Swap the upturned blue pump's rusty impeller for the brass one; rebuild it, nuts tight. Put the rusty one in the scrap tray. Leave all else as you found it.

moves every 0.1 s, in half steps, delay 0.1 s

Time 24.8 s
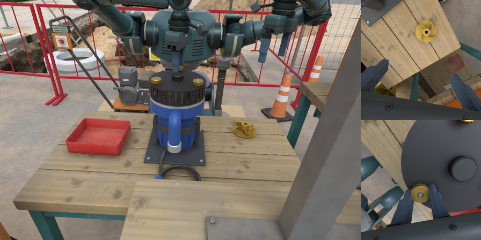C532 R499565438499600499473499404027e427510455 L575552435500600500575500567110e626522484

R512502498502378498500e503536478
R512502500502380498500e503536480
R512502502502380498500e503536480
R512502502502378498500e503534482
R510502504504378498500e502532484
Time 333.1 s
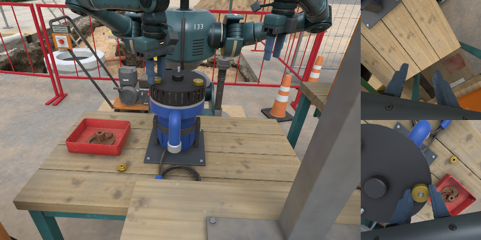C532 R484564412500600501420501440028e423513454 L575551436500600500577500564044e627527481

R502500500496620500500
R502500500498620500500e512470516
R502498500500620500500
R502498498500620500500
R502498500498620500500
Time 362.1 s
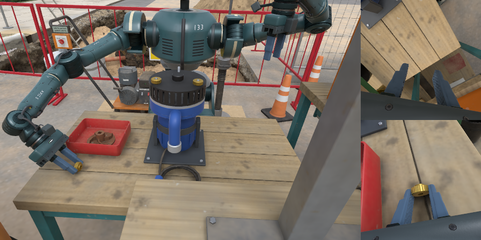C532 R422627385570571492488500401027e395569461 L575551435500600500577500564044e627528481

R500434498e482462509
R500452500502498514500
R500482500505498536500
R500500500506500554500
R498506500506500558500
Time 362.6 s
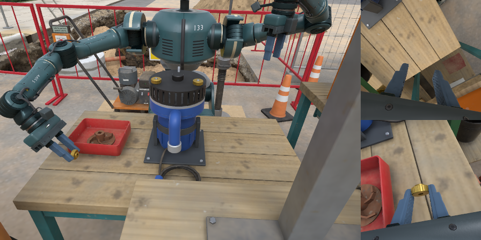C532 R422616384561579493489500401027e392561462 L575551436500600500577500564044e627528480

R498504500504500558500
R498504500506500560500
R498502500506500560500
R496500500506500560500
R496498500506500560500
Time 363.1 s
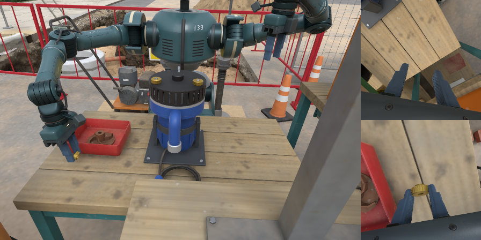C532 R422617385504600499488500401027e400548455 L575551436500600500577500564044e627528480

R498496500506500558500
R498494500506500558500
R498492500506500560500
R500490500506500560500
R500490500508500558500
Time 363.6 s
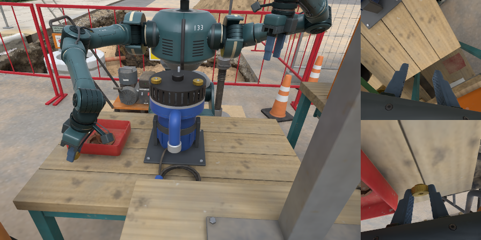C532 R421616385450587506488499401027e419546445 L575551436500600500577500564044e627528480

R502504500507500544500
R502528500501498522500
R500544502
R498548500
R500540500
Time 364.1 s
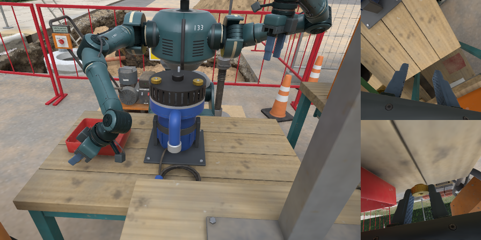C532 R421622385429570508489500401027e429553442 L575551436500600500577500564044e627528480

hold
hold
hold
hold
R500502500
R500508500
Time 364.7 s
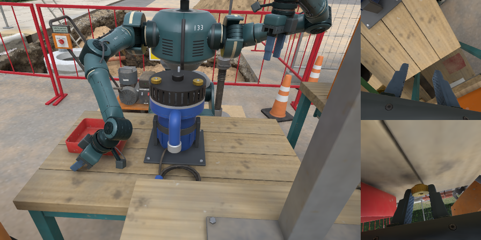C532 R421626385430571508489500401027e430555441 L575551436500600500577500564044e627528480

R500512500
R500510500
R500510500
R502510500
R502510500
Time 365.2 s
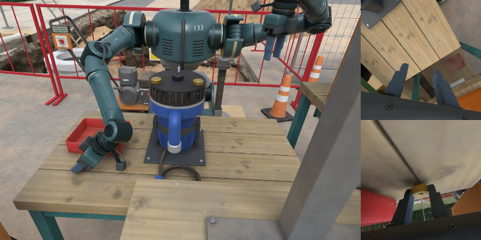C532 R421628385430571508489500401027e430557441 L575551436500600500577500564044e627528480

R500510500
R500510500
R500500500
hold
hold
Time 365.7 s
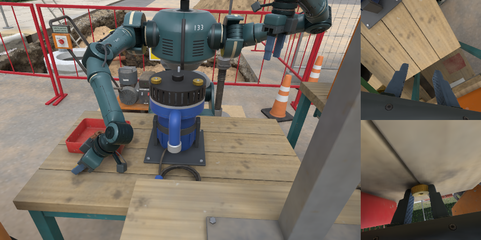C532 R421629385430571508489500401027e431557441 L575551436500600500577500564044e627528480

hold
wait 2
R498500500502502500517
R498498500
hold
hold
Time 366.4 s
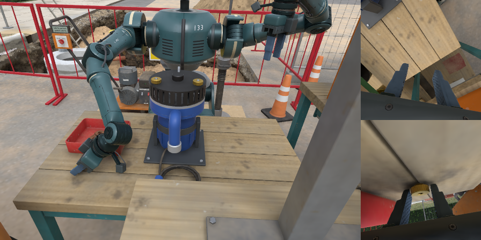C532 R421629385430571509488500401039e431558441 L575551436500600500577500564044e627528480

hold
R502498500
R504484500
R506468500
R508460500
R508462498
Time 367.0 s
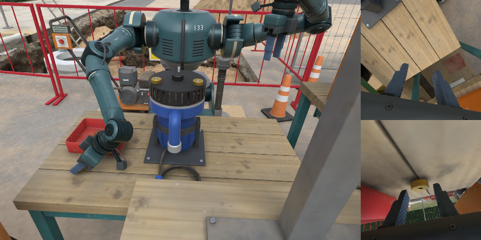C532 R422626385430571509488500401044e431555441 L575551436500600500577500564044e627528480

R508462498
R506464498500498496500
R502482498503490478500
R496500500505480458500
R494508500505474450500
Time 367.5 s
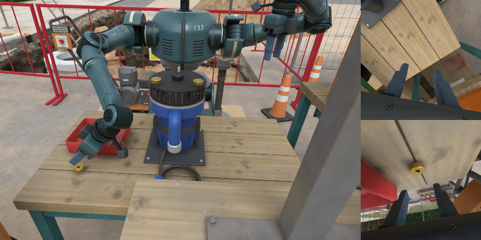C532 R423617384438578506494503400044e422547444 L575551436499600500577500564044e627528480

R496508500505474448500
R498506500505474448500
R496504502506474446500
R498504504506474446500
R498502502505476450500
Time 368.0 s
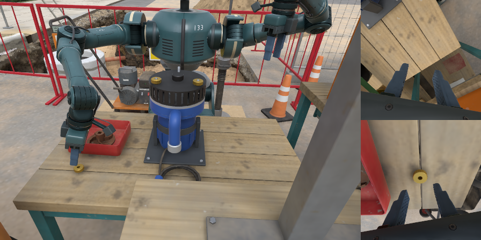C532 R422618385481598499521503402044e403548453 L575551436499600500577500564044e627528480

R498500500503484470500
hold
hold
R500502502500500500500
hold
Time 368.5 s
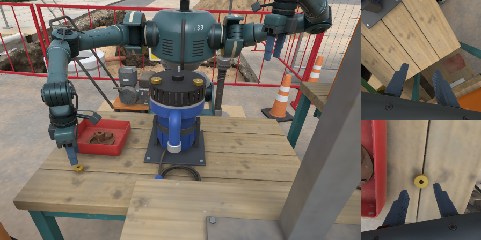C532 R422618385500600500530500405044e400550455 L575551436499600500577500564044e627528480

R500500500
R500502500
R502514500502500500500
R502530500
R502542498
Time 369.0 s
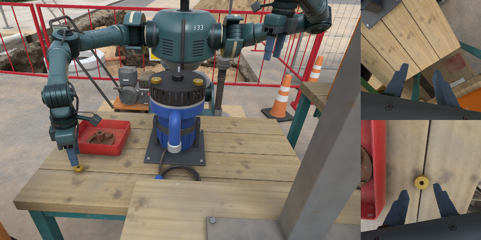C532 R422621385500600501530501405044e401551454 L575551436500600500577500564044e627528480

R502546498
R502538500
R500522500
R500510500
R500506500500500500460
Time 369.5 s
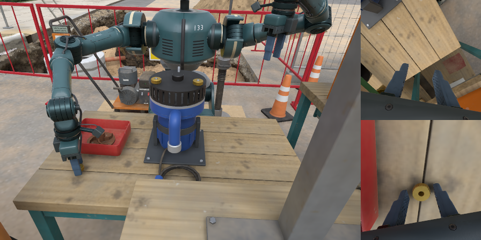C532 R423629385500600501530501405044e402555454 L575551436500600500577500564044e627528480

R500504500500500500460
R500502500500500500460
R500502500500500500465
hold
hold
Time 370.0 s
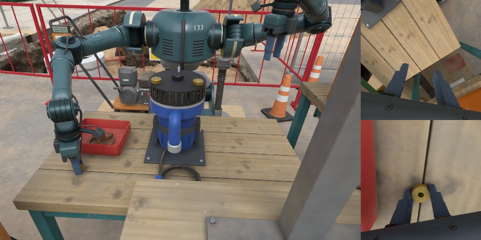C532 R423630384500600501530501405029e402556454 L575551436500600500577500564044e627528480

R500500500
R500496500
R500490500
R500476498
R500464498
R500462500
R500468500
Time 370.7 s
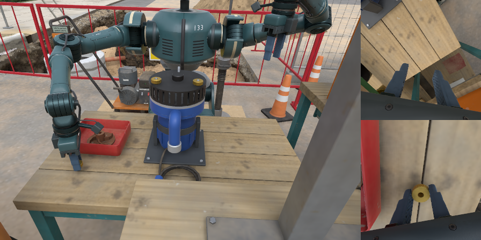C532 R423623384500600501530501405029e401553454 L575551436500600500577500564044e627528480

R500480500
hold
hold
hold
R502484502500490500500
R508466504498478500500
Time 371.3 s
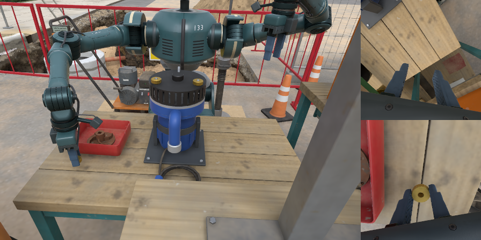C532 R423621384500600501531501405029e401551454 L575551436500600500577500564044e627528480

R527440519500462500500
R549422533500446500500e488452514
R561410542500436500500e490450514
R567406544502432500500e496456512
R567402546502430498500
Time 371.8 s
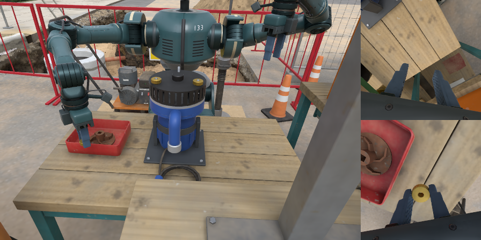C532 R434602392500600499570500429029e398540458 L575551436500600500577500564044e627528480

R569400546502430498500
R567400546502430500500
R567402546502430500500
R569402546502430500500
R567404544502432500500e532454495
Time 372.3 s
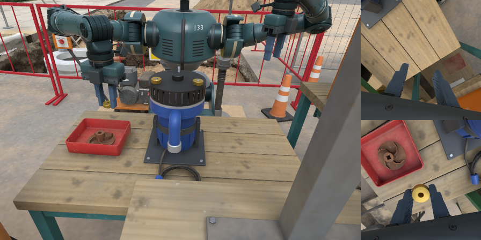C532 R452575405500600500599500487029e402529458 L575551436500600500577500564044e627528480

R565410542502434498500e534454495
R557420538502442498500
R545446531500456500500
R539474527500468500500
R549490533500466500500
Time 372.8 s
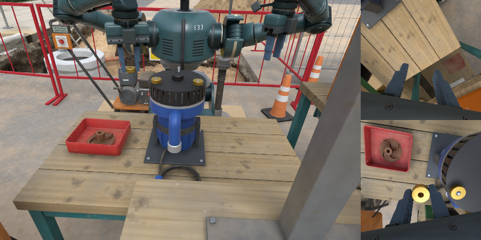C532 R467555415499600500592501538029e409521457 L575551436500600500577500564044e627528480

R567496544500456498500
R586498559502444498500
R598500569502436500500e555488480
R598502569500434500500e561486482
R588504563500438498500
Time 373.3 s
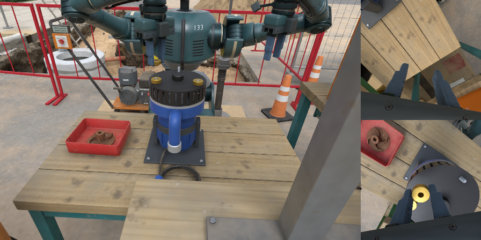C532 R488554429499600500563500577029e421518452 L575551436500600500577500564044e627528480

R563512544502454498500
R537518525500470500500
R516514510500486500500
hold
hold
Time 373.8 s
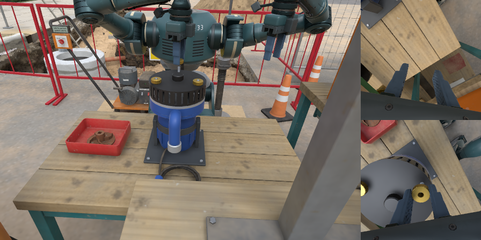C532 R500557438499600500536500593029e428519450 L575551436500600500577500564044e627528480

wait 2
R500500500
R500504502
R502508502
R500510500
R500510500
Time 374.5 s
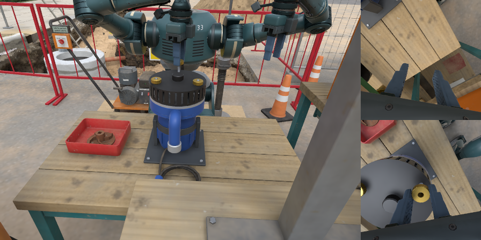C532 R500559438500600500537500593029e428520449 L575551436500600500577500564044e627528480

R500510500
R500510500
R500510500
R500512500
R500512500
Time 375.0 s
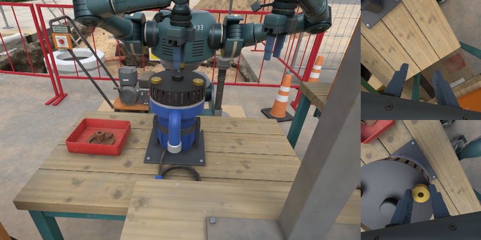C532 R500561438500600500537500593029e428522449 L575551436500600500577500564044e627528480

R500510500
R500506498
hold
hold
R500504498500550500500e498486508
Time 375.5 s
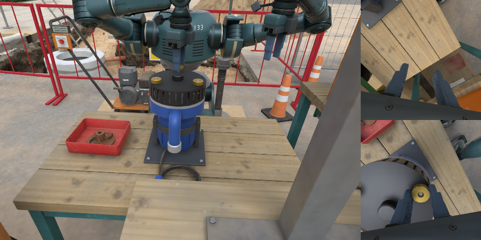C532 R500563438500600500537500593029e427522449 L575551436500600500577500564044e627528480

R500506498498598500500
R500506498498618500500
R500506498500620500500e498468516
R500506498500622500500
R500506498498622500500
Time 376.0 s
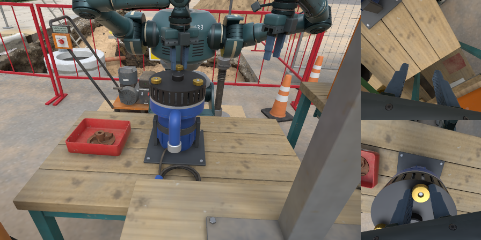C532 R500563438500600500598500518029e427514453 L575551436500600500577501564044e627528480

R500506498500622500500e503466522
R500506498500620500500
R500506498500620502500
R500506498500622502500e509464524
R500506498498624502500
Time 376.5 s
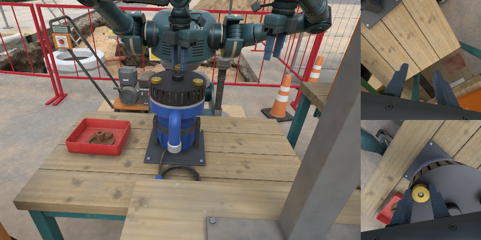C532 R500563438500600501568500427029e428508457 L575551436500600500577500564044e627528480

R500506498498622502500e515462530
R500504498500622500500
R500504498500622500500e517462533
R500504498498622502500
R500504498500622502500
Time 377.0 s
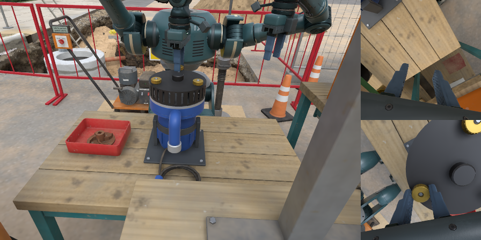C532 R500563438500600500464500407029e431497465 L575551436500600500577500564044e627528480

R500504498500620500500e527464537
R500504498498622500500
R498504498498624502500
R498504498498622500500e519484521
R500504498498622500500e510494508
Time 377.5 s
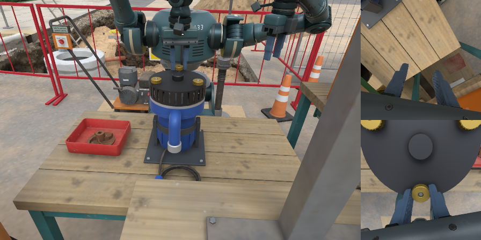C532 R500563438500600500400500502029e438488475 L575551436499600500577501564044e627528480

R500504498500622500500e504500500
R500504498500622500500e502500500
R500504498500622500500e500502498
R500504498500622500500e504498500
R500504498500614500500
